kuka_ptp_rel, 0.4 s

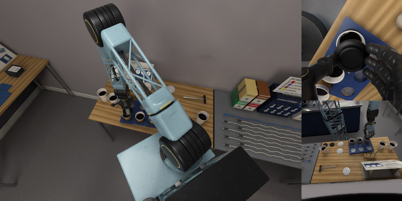R joints -9 59 -2 118 41 2 -24, 578 63 163, 3 0 -100, 99 -17 3, 55, tips 0 -40 176, 30 37 178, 0 38 178, -30 37 178. Torso joints 839. Base. Camera 0 168 1176, 47 -26 -84, -49 -87 0

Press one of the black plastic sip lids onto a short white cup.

PTP_REL {A1 1.20, A2 1.08, A3 0.98, A4 -0.20, A5 -0.40, A6 -1.20, A7 -0.32}
GRIP(51.9)
